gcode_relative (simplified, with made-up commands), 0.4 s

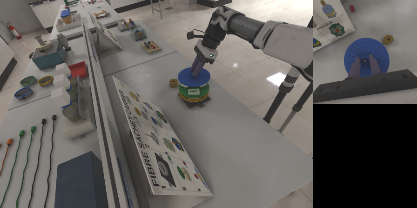R 638 -271 158, 44 -12 -89, -24 -97 1, 26. Base. Camera 955 234 563, -16 -70 -70, -92 37 -16

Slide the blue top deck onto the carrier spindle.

G91 G1 X0.1 Y-0.3 Z-33.9 A0.0 B0.0 C0.0 S0.0
